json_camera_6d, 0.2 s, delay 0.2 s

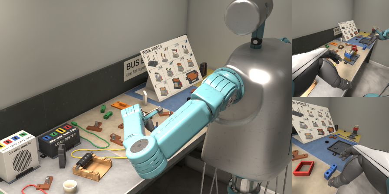R 295 73 1933, -47 63 61, 50 -38 78, 76, tips 15 1 124, 24 92 125, 7 93 126. L 31 137 1557, 52 65 56, 37 42 -83, 72, tips 15 -3 124, 24 -90 125, 7 -90 125. Base. Camera 1002, 1 -90 -44
{"right": {"position": [0.295, 0.073, 1.933], "rotation": [-0.726, -0.674, 0.136, 0.497, -0.378, 0.781], "gripper": 0.076, "thumb": [0.015, 0.001, 0.124], "index": [0.024, 0.092, 0.125], "middle": [0.007, 0.093, 0.126]}, "left": {"position": [0.031, 0.137, 1.557], "rotation": [0.771, -0.636, 0.021, 0.368, 0.418, -0.831], "gripper": 0.072, "thumb": [0.015, -0.003, 0.124], "index": [0.024, -0.090, 0.125], "middle": [0.007, -0.090, 0.125]}, "base": [0.000, 0.000, 0.000]}

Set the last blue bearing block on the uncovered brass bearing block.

{"right": {"position": [0.296, 0.080, 1.937], "rotation": [-0.628, -0.730, 0.270, 0.665, -0.323, 0.673], "gripper": 0.076, "thumb": [0.015, 0.001, 0.124], "index": [0.024, 0.093, 0.125], "middle": [0.007, 0.092, 0.126]}, "left": {"position": [0.031, 0.137, 1.557], "rotation": [0.771, -0.637, 0.021, 0.368, 0.418, -0.831], "gripper": 0.073, "thumb": [0.015, -0.003, 0.124], "index": [0.024, -0.090, 0.125], "middle": [0.007, -0.091, 0.125]}, "base": [0.000, 0.000, 0.000]}
